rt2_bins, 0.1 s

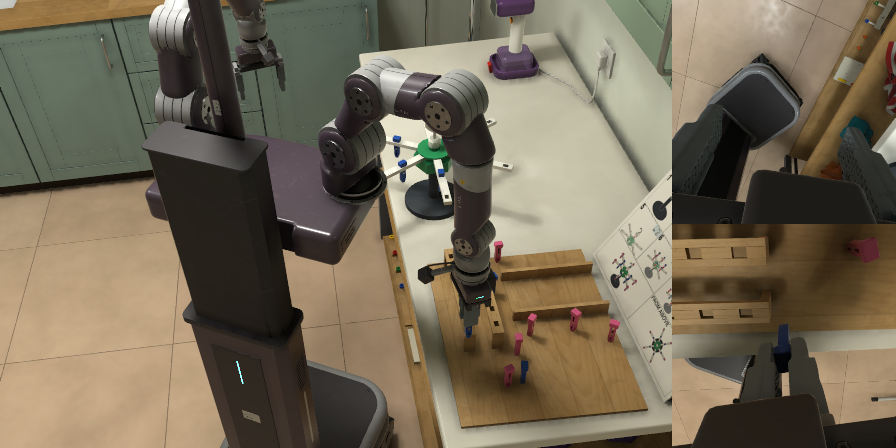R -25 -460 143, -1 -1 -100, -80 -60 1, 13. L 411 219 274, 0 0 -100, 64 -77 0, 94. Base. Camera -1031 -707 1363, 65 34 -68, 40 -91 -7

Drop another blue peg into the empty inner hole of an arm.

0 149 130 134 129 129 156 255 128 128 128 128 128 128 0 128 128 128
